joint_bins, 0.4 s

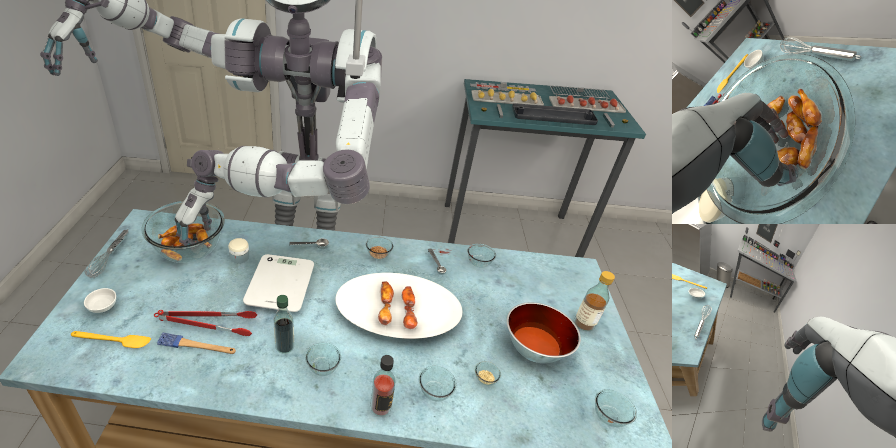R joints 111 131 -67 116 94 -86 5, 192 -740 448, 1 0 -100, 94 -34 1, 119, tips 21 -14 152, 30 130 154, 6 130 155. L joints 83 10 -100 109 45 -80 84, 468 -224 39, -18 7 -98, -91 36 19, 54, tips 22 -19 153, 30 -93 155, 5 -93 155. Torso joints 561. Base. Camera 1605 469 1060, -78 -16 -61, -22 97 3

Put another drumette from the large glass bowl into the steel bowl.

128 128 128 128 128 128 128 255 128 128 128 128 128 128 128 128 128 126 128 127 125 127 130 126 103 128 125 128 128 131 128 128 130 128 128 128 128 128
